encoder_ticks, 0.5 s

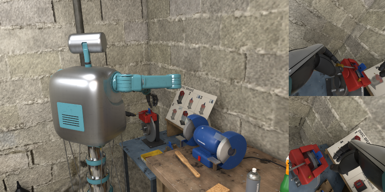R joints 85 45 -100 123 36 -87 98, 464 -196 331, 6 -6 -100, 96 -26 7, 19, tips 15 30 124, 21 64 125, 4 64 125. L joints 22 5 -84 99 -52 -88 166, 385 -73 269, 74 -59 -31, -60 -80 9, 1, tips 16 -35 124, 16 -57 125, 7 -45 63. Torso joints 427. Base. Camera -1051 -917 909, 85 44 -29, 45 -89 -5
3017,2562,914,3444,2460,1055,3160,19,15,30,124,21,64,125,4,64,125,2304,2107,1092,3176,1453,1046,3941,1,16,-35,124,16,-57,125,7,-45,63,427,0,0,2048

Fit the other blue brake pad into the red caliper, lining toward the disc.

3042,2850,851,3522,2492,1465,2669,20,15,29,124,21,64,125,4,64,125,2304,2107,1092,3176,1453,1046,3941,0,17,-50,119,19,-43,119,7,-45,63,427,0,0,2048
